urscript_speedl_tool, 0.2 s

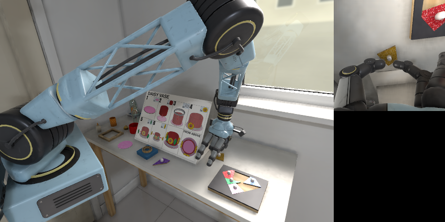R 216 534 740, -9 100 1, -73 -6 -68, 18, tips 0 -22 158, 30 125 157, 0 19 160, -30 124 157. Camera 1326, -2 38 92, 100 6 0

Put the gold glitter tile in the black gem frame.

speedl(in_tool([0.010, 0.000, 0.033, -0.02, -0.04, -0.05]), a=5)
rq_move(225)
set_thumb([0.000, 0.000, 0.000])
set_index([0.000, 0.000, 0.000])
set_middle([0.000, 0.000, 0.000])
set_ring([0.000, 0.000, 0.000])
